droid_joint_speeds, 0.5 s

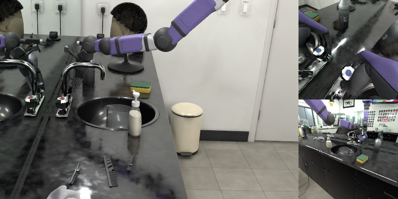R joints -71 35 50 5 -59 66, 203 640 60, -44 34 -83, 90 21 -39, 44, tips 15 18 122, 22 76 123, 3 78 123, -13 69 119, -27 72 108. Torso joints 493. Camera -1613 425 730, 93 -8 -36, -6 -100 6

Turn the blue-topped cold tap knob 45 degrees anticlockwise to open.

[0.18, 0.16, -0.29, -0.61, 0.12, -0.18, 0.69, 0.000, 0.002, -0.002, -0.001, -0.003, -0.001, 0.000, 0.000, 0.000, 0.001, 0.006, 0.002, 0.000, 0.000, 0.000, 0.000]
